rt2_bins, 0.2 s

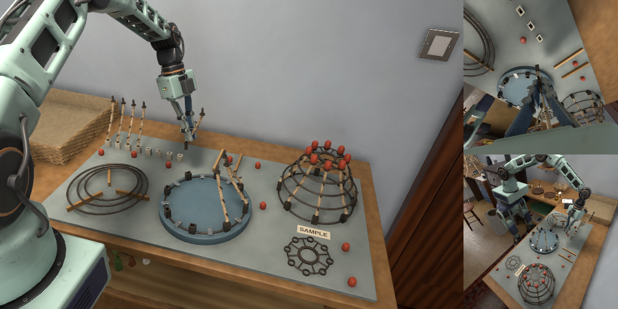R 635 -43 163, -13 -31 -94, 92 -39 0, 7. Base. Camera -164 -320 686, 81 15 -57, 23 -97 8

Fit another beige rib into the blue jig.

0 121 111 130 128 128 75 255 128 128 128
